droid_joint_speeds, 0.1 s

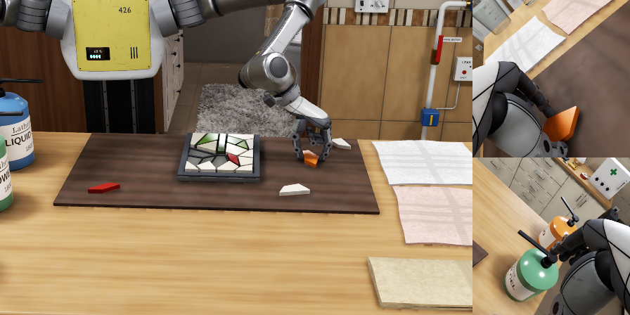R joints 90 69 -45 94 -100 96 -137, 614 -238 321, 0 0 -100, 100 0 0, 104, tips 9 -10 133, 25 112 135, 7 113 135, -11 113 131. L joints 96 75 -114 108 68 -81 131, 644 479 26, 0 0 -100, -24 -97 0, 19, tips 15 -27 135, 16 -78 136, 7 -47 80, -11 -44 71. Torso joints 616. Base. Camera 2103 89 733, -89 13 -43, 13 99 1

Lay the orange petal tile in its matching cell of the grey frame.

[0.00, 0.00, 0.00, 0.00, 0.00, 0.00, 0.00, 0.00, 0.000, 0.000, 0.000, 0.000, 0.000, 0.000, 0.000, 0.000, 0.000, 0.000, 0.000, 0.000, 0.00, 0.00, 0.00, 0.00, 0.00, 0.00, 0.00, 0.96, 0.006, -0.039, -0.009, 0.005, 0.011, -0.009, 0.000, 0.000, 0.000, 0.000, 0.000, 0.000, 0.000, 0.000, 0.000, 0.00]
